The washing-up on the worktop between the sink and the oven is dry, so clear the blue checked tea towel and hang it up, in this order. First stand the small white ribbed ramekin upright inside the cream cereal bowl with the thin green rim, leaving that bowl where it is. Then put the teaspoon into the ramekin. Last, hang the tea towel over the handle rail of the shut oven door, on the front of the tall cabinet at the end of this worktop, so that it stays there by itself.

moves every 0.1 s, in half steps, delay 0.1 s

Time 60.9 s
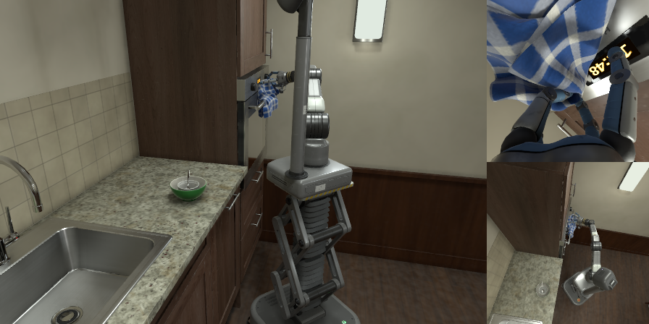C521 R535578769423525559480403516000t500502620i576500622m500515621r424500622e576558667

R561512487
R565524487501500502500
R560536489502500504500
R552548491505500504500
R545554495505500506500
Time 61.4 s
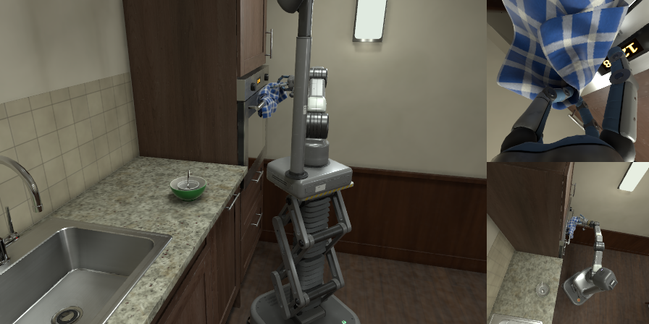C521 R551585767423523559482403515000t500502620i576500622m500515621r424500622e584559667

R538558496506500508500
R531560495507500510500
R519562497507500510500
R504562500508500512500
R493558504511500512500
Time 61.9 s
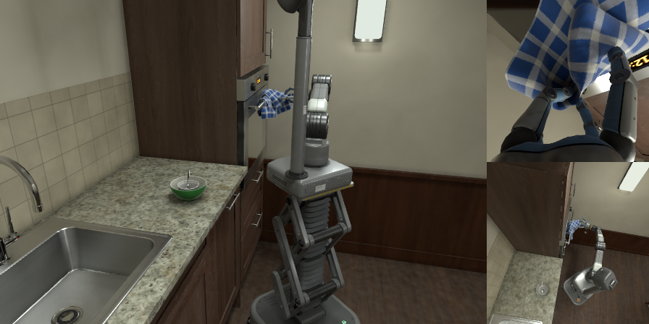C521 R558604767421512560491401508000t500502620i576500622m500515621r424500622e588569672

R485554506510502511500
R476548506507502510500
R469540505506500508500
R473530505505500506500
R479520504
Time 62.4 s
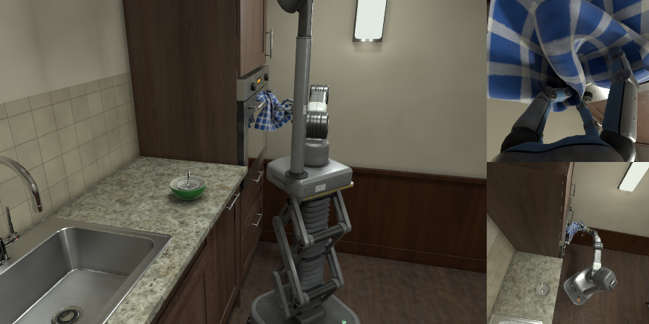C521 R553616769421501561499400501000t500502620i576500622m500515621r424500622e586581676

R489508501501500502500
hold
hold
hold
hold
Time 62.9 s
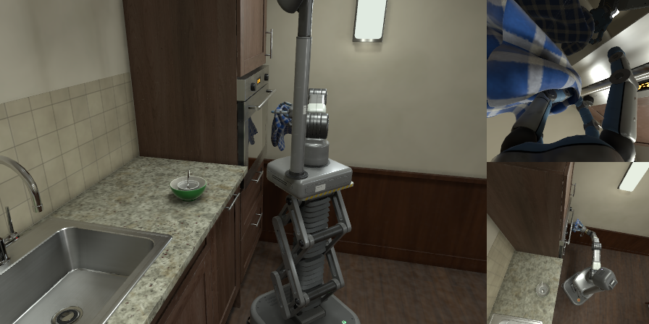C521 R551618769421500561500400500000t500502620i576500622m500515621r424500622e585582677

hold
hold
hold
hold
hold
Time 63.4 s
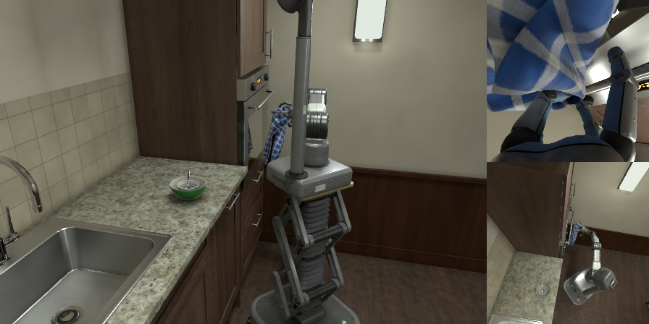C521 R551618769421500561500400500000t500502620i576500622m500515621r424500622e585582677

hold
hold
hold
hold
hold
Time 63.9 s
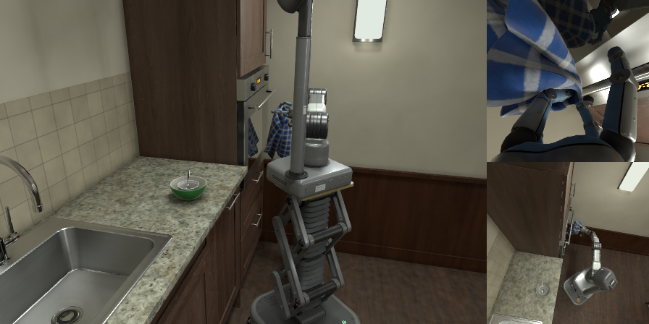C521 R551618769421500561500400500000t500502620i576500622m500515621r424500622e585582677

hold
hold
hold
hold
hold
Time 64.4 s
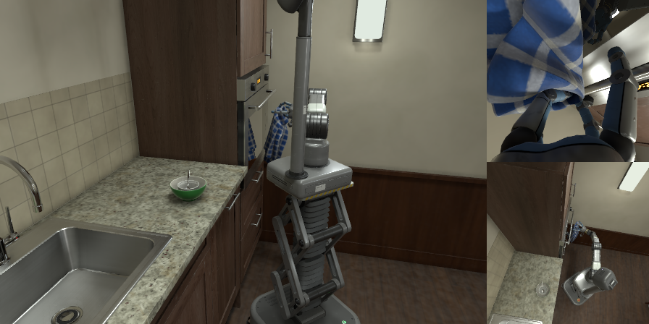C521 R551618769421500561500400500000t500502620i576500622m500515621r424500622e585582677

hold
hold
hold
hold
hold
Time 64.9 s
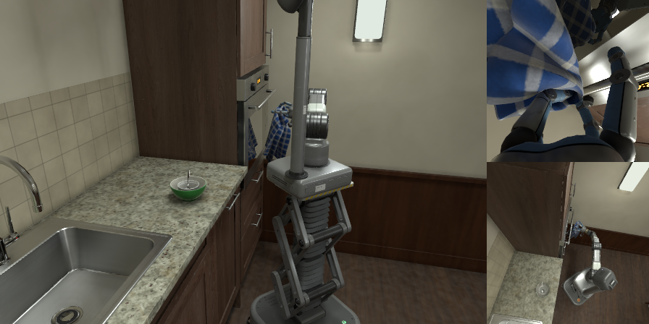C521 R551618769421500561500400500000t500502620i576500622m500515621r424500622e585582677

hold
hold
hold
hold
hold
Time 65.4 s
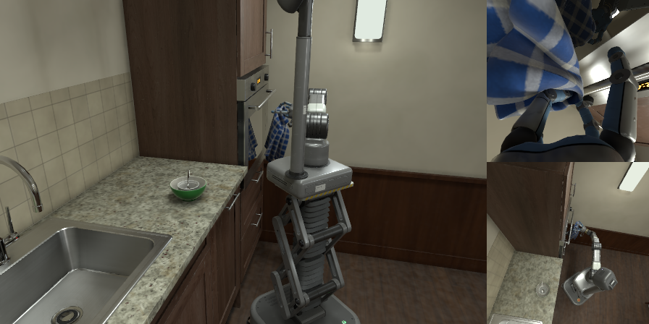C521 R551618769421500561500400500000t500502620i576500622m500515621r424500622e585582677

hold
hold
hold
hold
hold
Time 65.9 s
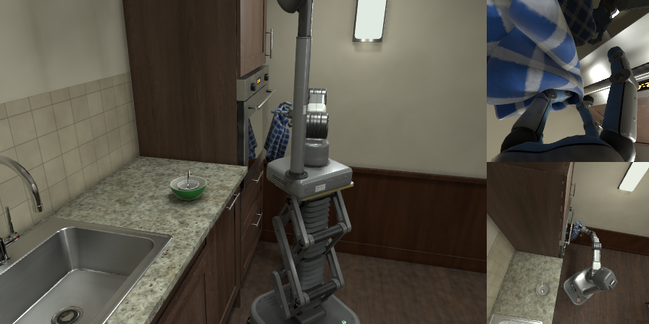C521 R551618769421500561500400500000t500502620i576500622m500515621r424500622e585582677

hold
hold
hold
hold
hold
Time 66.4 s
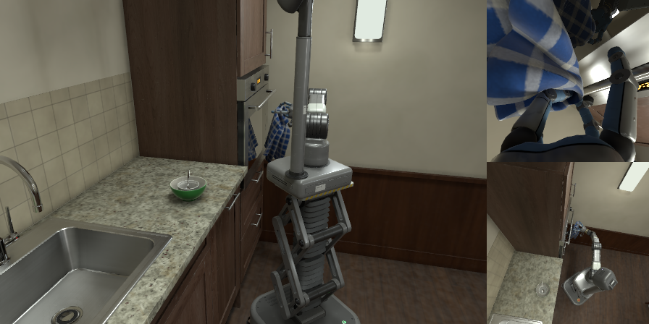C521 R551618769421500561500400500000t500502620i576500622m500515621r424500622e585582677

hold
hold
hold
hold
hold
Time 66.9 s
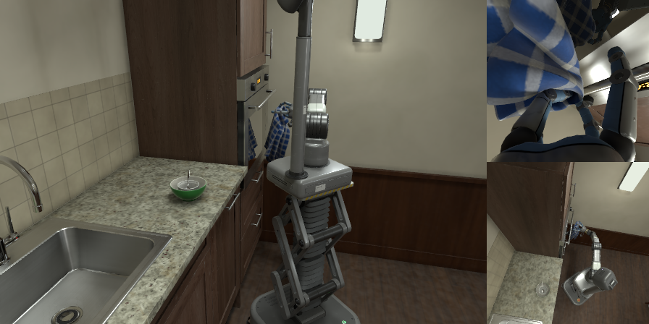C521 R551618769421500561500400500000t500502620i576500622m500515621r424500622e585582677

hold
hold
hold
hold
hold
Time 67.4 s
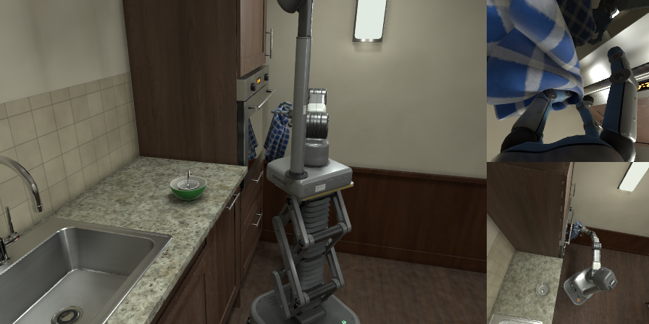C521 R551618769421500561500400500000t500502620i576500622m500515621r424500622e585582677

hold
hold
hold
hold
hold
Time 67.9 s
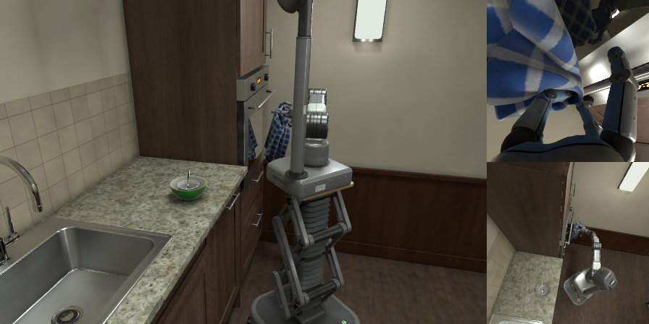C521 R551618769421500561500400500000t500502620i576500622m500515621r424500622e585582677

hold
hold
hold
hold
hold
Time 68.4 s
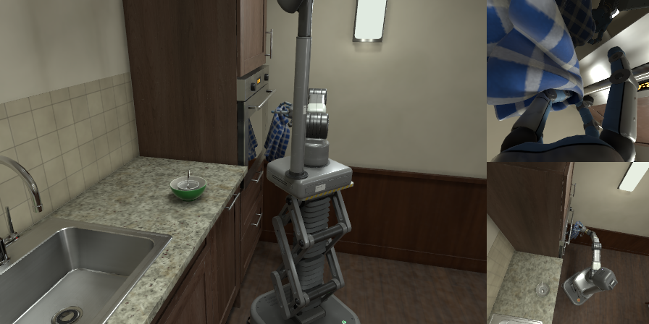C521 R551618769421500561500400500000t500502620i576500622m500515621r424500622e585582677

hold
hold
hold
hold
R501496497
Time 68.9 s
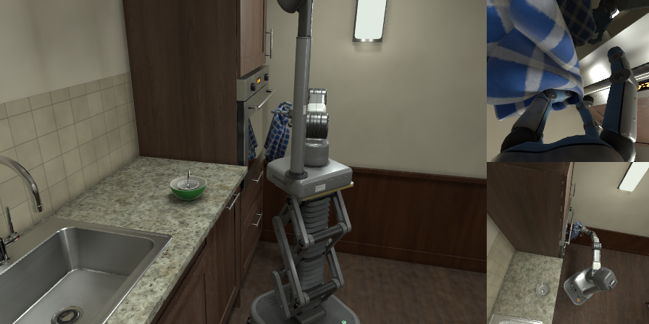C521 R551618769421500561500400500000t500502620i576500622m500515621r424500622e585582677

R507488492
R518476486
R534456478500502500500
R545442470501504502500
R545430465497504504500
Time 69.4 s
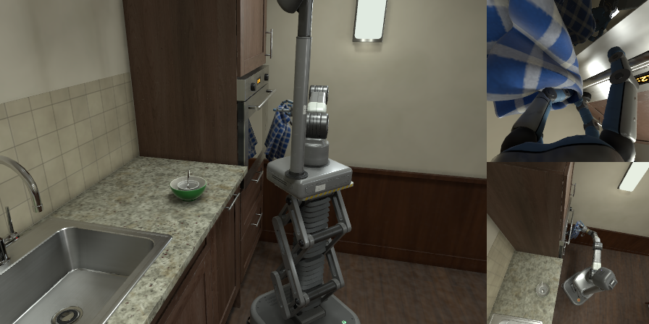C521 R556612766421500562500400500000t500502620i576500622m500515621r424500622e588573673

R541424466493504508500
R530416467488504515500
R518410466483502520500
R507410470479502524500
R495416473476504528500
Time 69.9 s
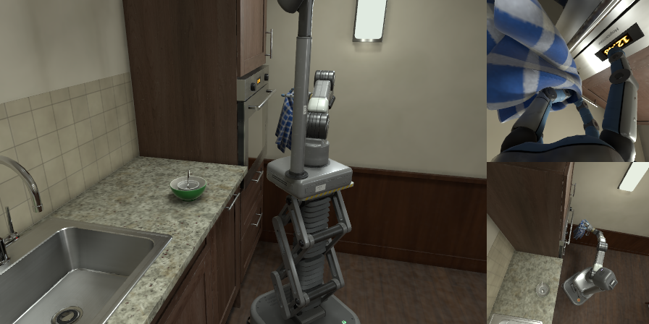C521 R564588757424497565516402513000t500502620i576500622m500515621r424500622e589555663

R490422476477504530500
R490422476477502530500
R490424476476502528500
R490424476474502529500
R491422478474504529500
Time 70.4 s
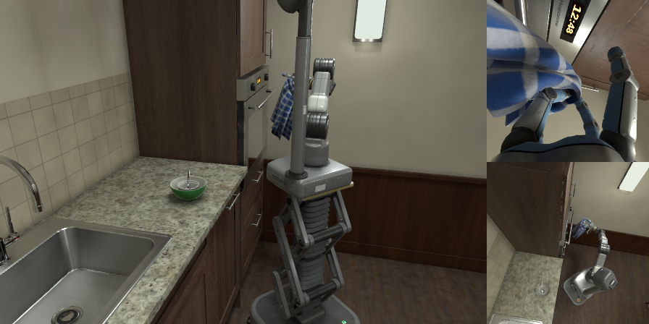C521 R561569752428493569539414532000t500502620i576500622m500515621r424500622e585543652

R491422478477504530500
R490424476477502530500
R488424477476502528500
R489422479476502528500
R491422478474504529500
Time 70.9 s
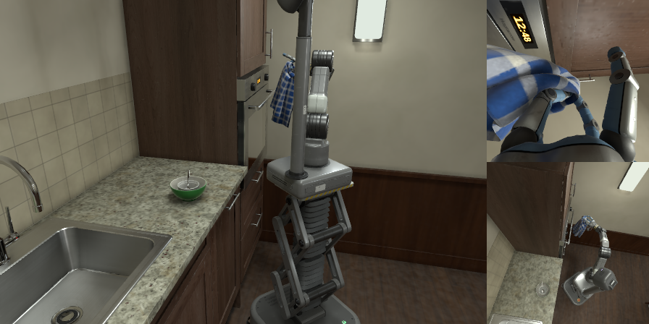C521 R558549746432491573560436548000t500502620i576500622m500515621r424500622e580535640

R491422478475504531500
R488424477477504530500
R482422482477502530500
R476420488478504532500
R463420494482504532500
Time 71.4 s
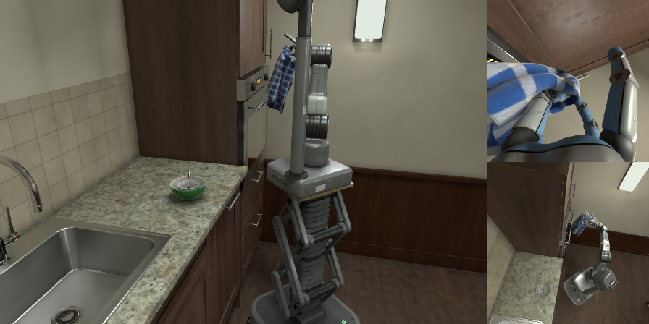C521 R554526741438489578577471557000t500502620i576500622m500515621r424500622e576531629

R454424501484504531500
R446428510488504529500
R444436513491506527500
R444452513494504519500
R446466512496502513500
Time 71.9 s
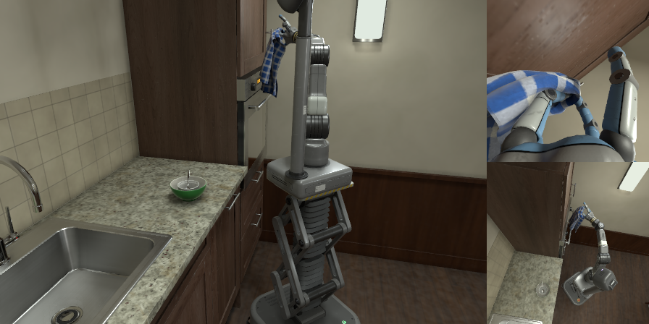C521 R539508744445484582583496555000t500502620i576500622m500515621r424500622e571531630

R448478513498502510500
R450488512
R450492512
R452496511
R460498509
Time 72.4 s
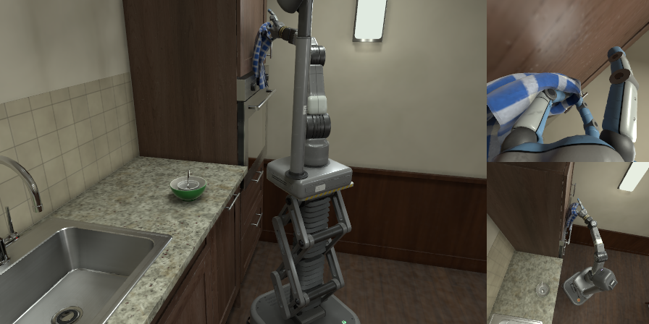C521 R526505747446482583584500554000t500502620i576500622m500515621r424500622e567533635

R471498506
R486498503
hold
hold
hold
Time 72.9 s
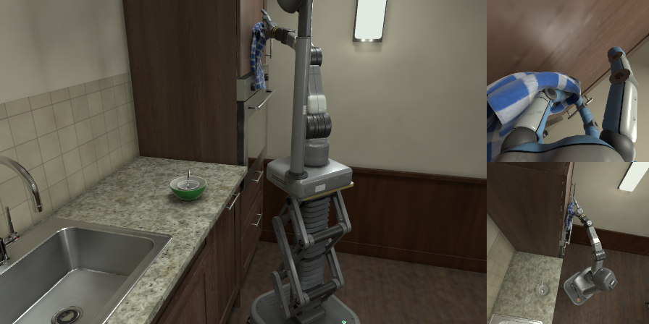C521 R520505749446482583584500554000t500502620i576500622m500515621r425500622e566533637

hold
hold
hold
R502510499498500501500
R502524499
R501540497497500499500
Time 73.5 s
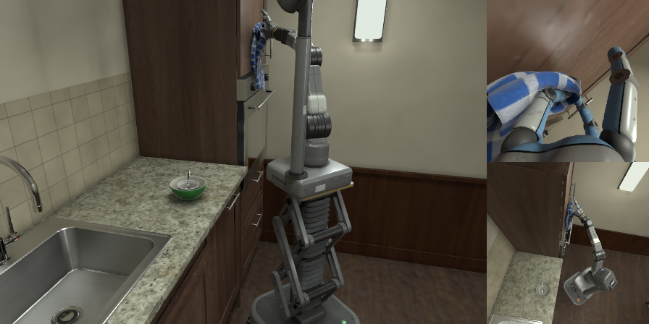C521 R520507749446483583584500555000t500502620i576500622m500515621r425500622e566533637

R503554496
R504560498496500497500
R504560500495500498500
R506560499495498498500
R511562499496498497500
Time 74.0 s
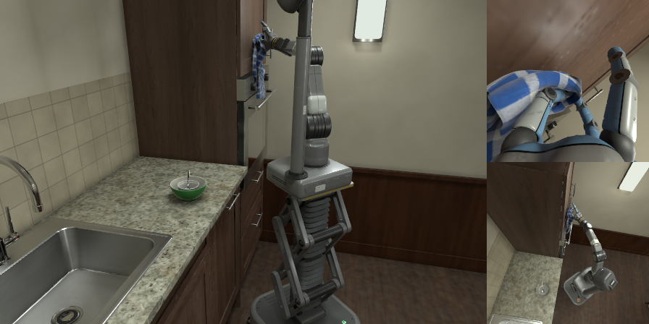C521 R521525749446487583584501555000t500502620i576500622m500515621r425500622e567532634

R518560500495496496500
R521562501493494495500
R521562501495494494500
R516562501497492490500
R512564501498490487500
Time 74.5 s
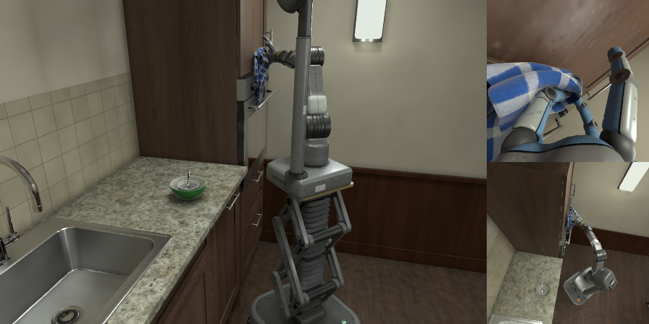C521 R524540749442493581581499558000t500502620i576500622m500515621r425500622e568533636

R509562504498488487500
R506548504499490489500
R505532502501492493500
R504514498
hold
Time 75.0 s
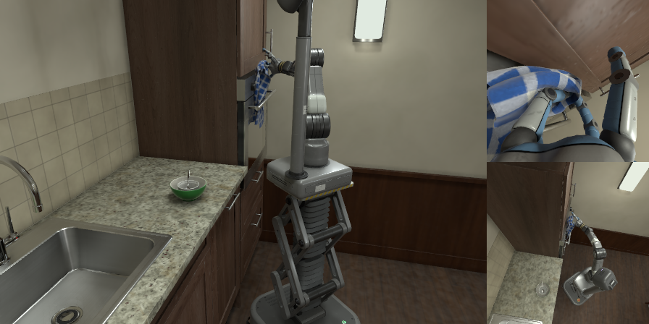C521 R526554750434499575575491565000t500502620i576500622m500515621r424500622e569535641

hold
hold
hold
hold
hold
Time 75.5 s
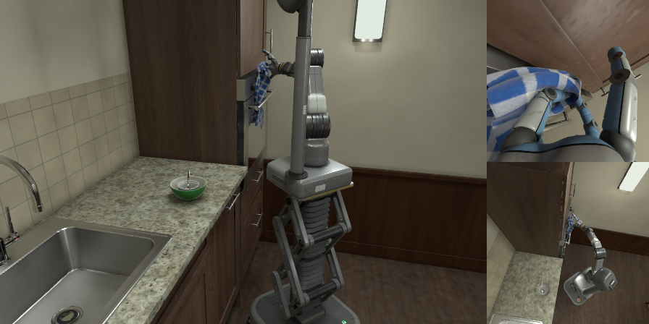C521 R526554750434499575575491565000t500502620i576500622m500515621r424500622e569535641

hold
hold
hold
hold
hold
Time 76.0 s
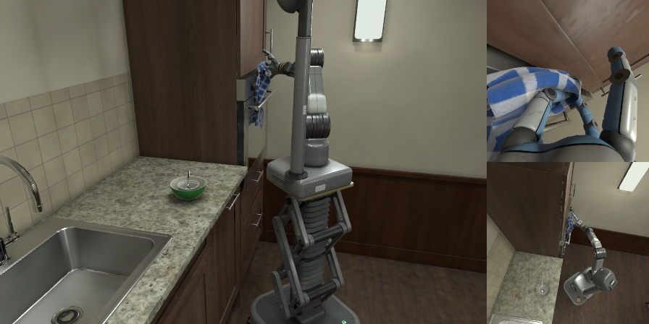C521 R526554750434499575575491565000t500502620i576500622m500515621r424500622e569535641

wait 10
R504504498505498493500
R506512499511496486500
R507516501516492478500
R509520500519490472500
R509522500521490471500
R509522500524490472500
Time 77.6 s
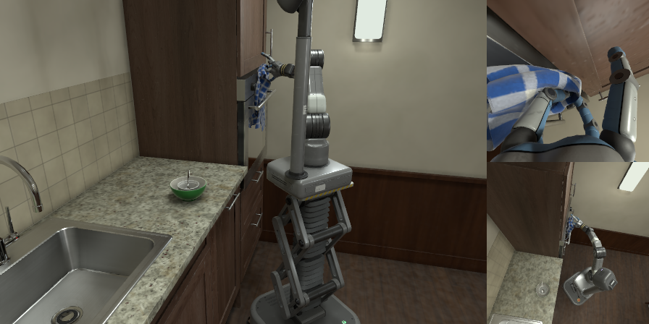C521 R527559750429503571566466567000t500502620i576500622m500515620r424500622e571537644

R508522498524490472500
R508522498521490471500
R511522499521490471500
R513520498522490473500
R514518497522490473500
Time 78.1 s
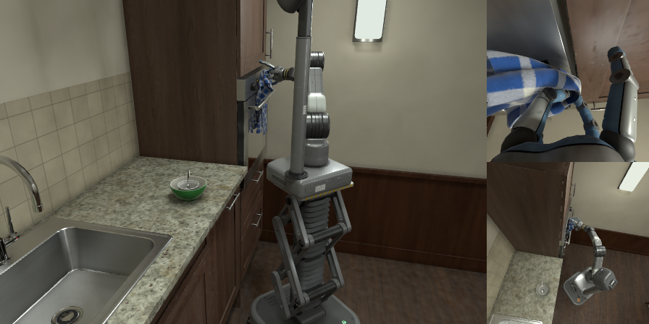C521 R529566750425507565549440563000t500502620i576500622m500515620r424500622e572539648

R519518497524490472500
R521516498525488474500
R522516495523488475500
R524516494523488475500m500468475
R522514495523486475500
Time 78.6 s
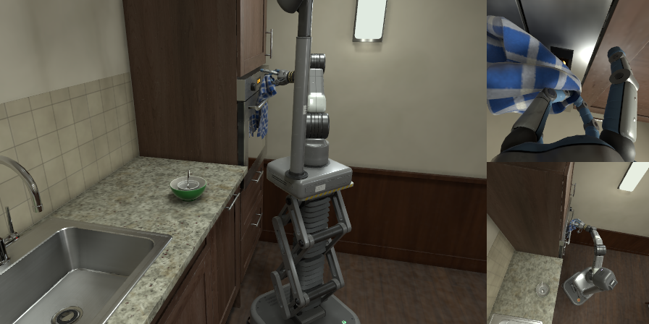C521 R534572750420514559522416549000t500502620i576500622m500515620r424500622e575541651

R523516497522486473500
R522516495524488472500
R524516494525488474500
R524520494524488476500
R529530494522488477500
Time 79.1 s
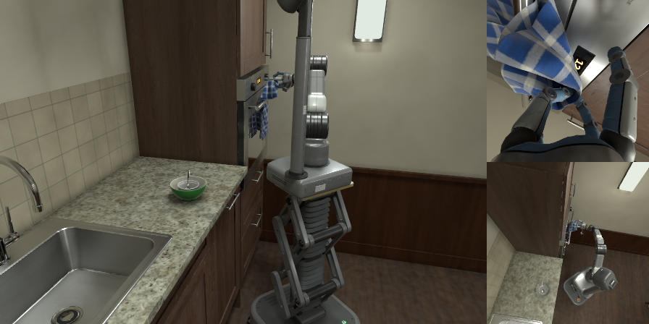C521 R540577749418521553494405530000t500502620i576500622m500515620r424500622e578544654

R535540493524490481500
R538550492520494490500
R538558492514496497500
R536562491512498501500
R530564493511500503500
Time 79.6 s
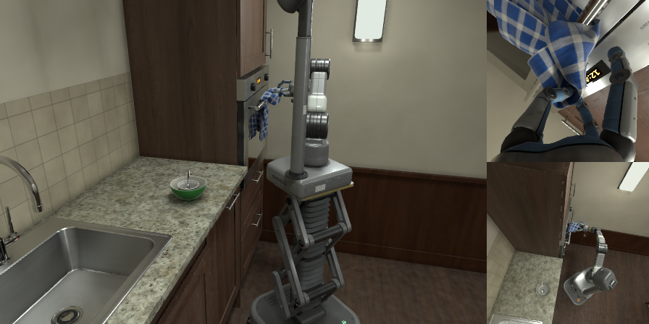C521 R549592747416520551485402513000t500502620i576500622m500515620r424500622e583549659

R521564496510500506500
R510566497509500509500
R499566498509500509500
R492564502507500510500
R486560503505500511500
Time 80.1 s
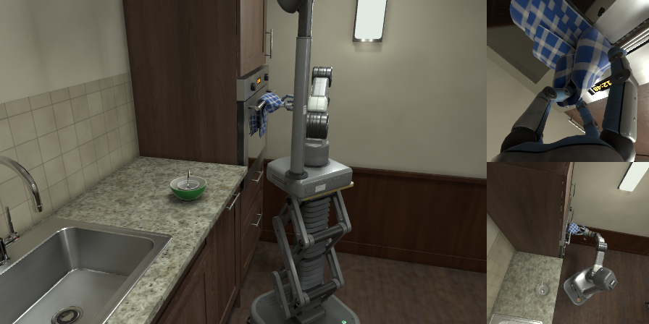C521 R551610747415509552492400505000t500502620i576500622m500515620r424500622e587560667

R481554503505500509500
R475548504506500508500
R473544505505500506500
R476534506503500505500
R481522503502500504500
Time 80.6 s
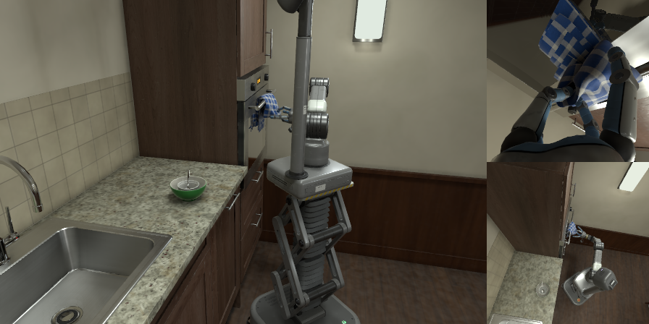C521 R545622749415501552499400501000t500502620i576500622m500515620r424500622e585572674

R489510501
hold
hold
hold
hold
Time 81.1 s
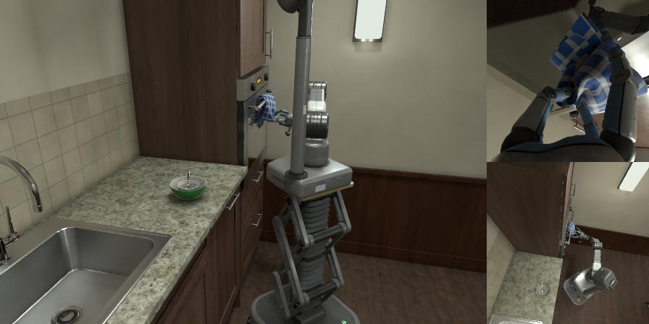C521 R543625749415500552500400500000t500502620i576500622m500515620r424500622e584573674

R501498497
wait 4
Rt500520482m500469476
Rt500507492i506500497m500480487r494500497
Rt500483501i512500494m500502499r486500492
Rt500468503i516500491m500518503r484500490
Rt500469503i512500492m500524504r489500493
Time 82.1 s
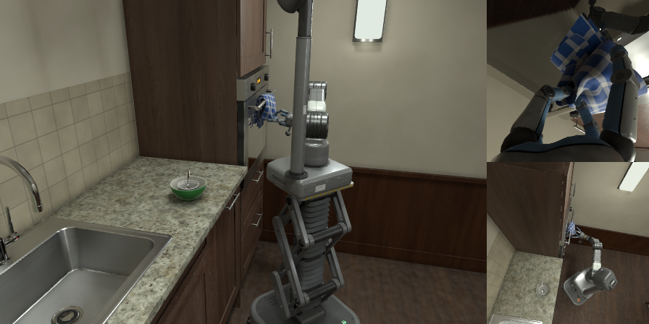C521 R543625749415500552500400500015t500487621i587500616m500516619r414500616e584573674

Rt500476502r491500493
Rt500490500i504500497m500509501r494500495
Rt500497500
R502498499i503500497
Ri504500497
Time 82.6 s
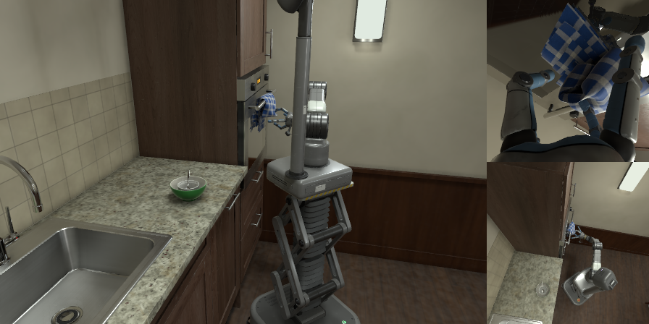C521 R543625749415500552500400500056t500465623i593500611m500535623r405500609e584574674

R503498496
R503498496
hold
R502498499
R504498498
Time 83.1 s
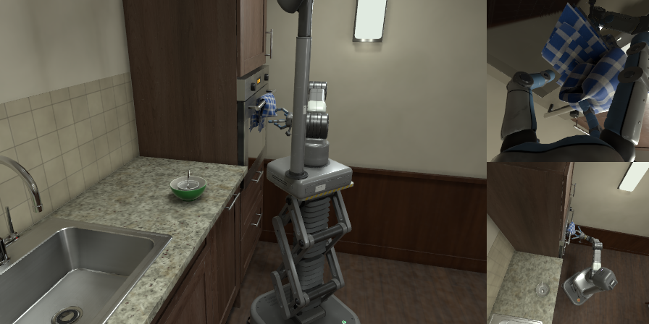C521 R543625749415500552500400500056t500465623i596500609m500535623r404500609e584574674

R507500496
R514502493
R532504488
R551508485
R559510483
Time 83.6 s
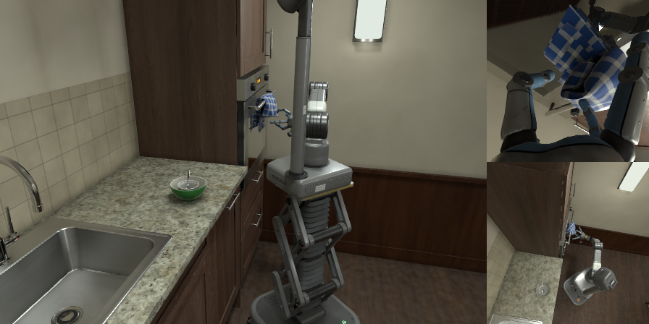C521 R548626748415500552500400500056t500465623i596500609m500535623r404500609e588574674

R561510482
R561508482
R557508484
R547506487
R533504490
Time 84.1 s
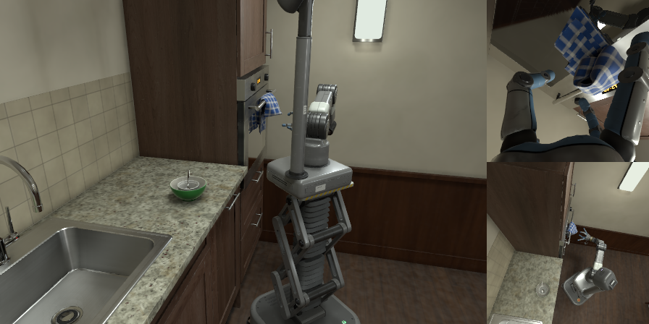C521 R565629744415500552500400500056t500465623i596500609m500535623r404500609e597578672

R516502492
hold
R499496498
hold
hold
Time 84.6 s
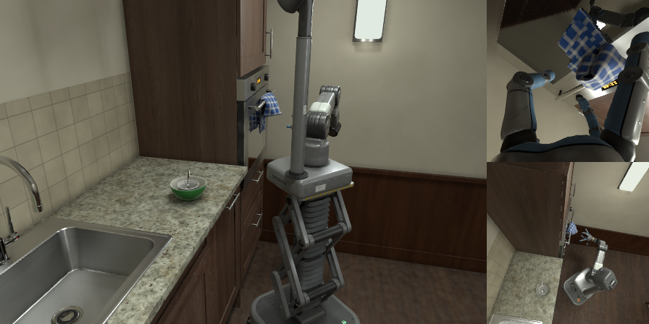C521 R567630743415500552500400501056t500465623i596500609m500535623r404500609e599578671

hold
hold
hold
hold
hold
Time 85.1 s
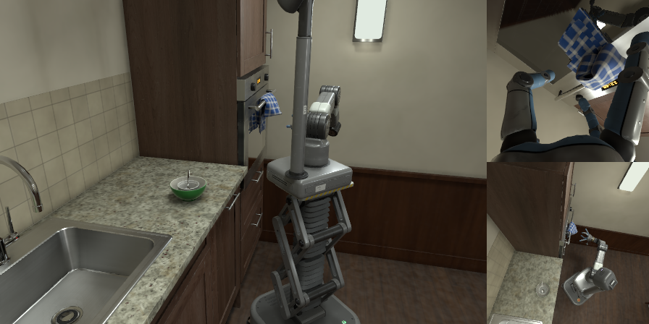C521 R567630743415500552500400501056t500465623i596500609m500535623r404500609e599578671

hold
hold
hold
hold
hold
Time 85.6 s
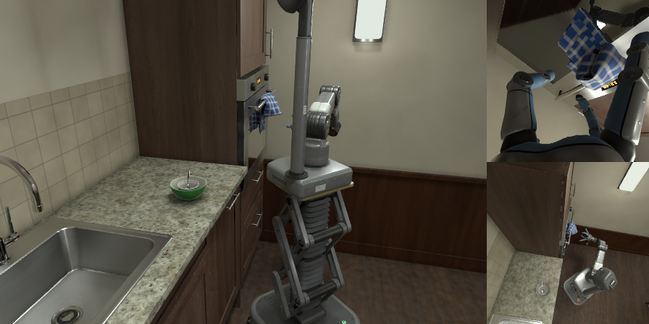C521 R567630743415500552500400501056t500465623i596500609m500535623r404500609e599578671

done
